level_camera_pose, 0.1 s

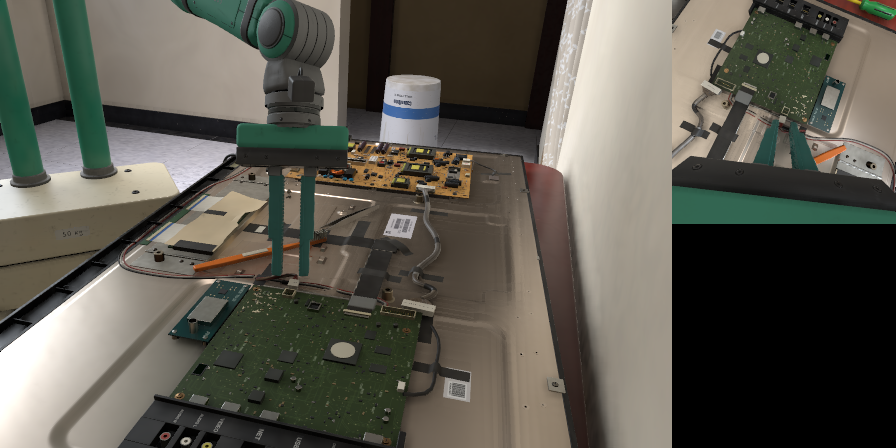R -46 324 560, 0 92 -39, -100 0 -1, 20. Camera 377, 1 43 90, 100 -3 0
R488581390500592461400500499020

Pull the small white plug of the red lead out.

R488581390499592460400499500026
